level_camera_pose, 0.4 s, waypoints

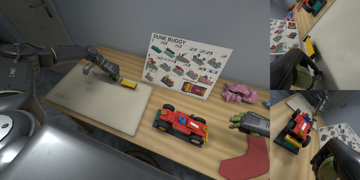R 429 517 165, -11 95 29, -81 -26 53, 0, tips 21 44 80, 17 48 125, 6 43 75, -10 40 66, -22 39 60. L -132 585 501, 7 98 18, -94 0 34, 0, tips 15 -35 124, 16 -58 125, 7 -44 68, -10 -40 60, -21 -40 55. Base. Head 22 55. Camera 624, 0 82 58, 100 0 0
R607629291489595529419474553000t500500500i500500500m500500500r500500500l500500500 L467646375507598518406500534000t500500500i500500500m500500500r500500500l500500500 B500500500 E500500

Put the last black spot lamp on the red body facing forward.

Rt500499499 L467639375507598518406500534000t500492497i501508497m500500496r500499496l500499498 B500499500 E497499
